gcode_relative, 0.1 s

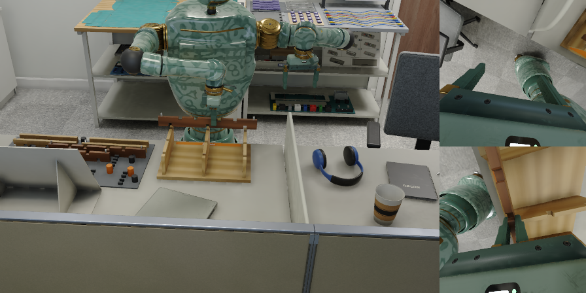R 413 -23 132, 1 0 -100, 98 -19 1, 12. L 333 327 234, 0 0 -100, 0 -100 0, 110. Base. Camera 2011 -215 1007, -84 11 -52, 13 99 1

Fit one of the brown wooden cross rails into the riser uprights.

T1 G91 G1 X-0.3 Y1.1 Z-2.4 A0.1 B0.2 C0.0 S0.0
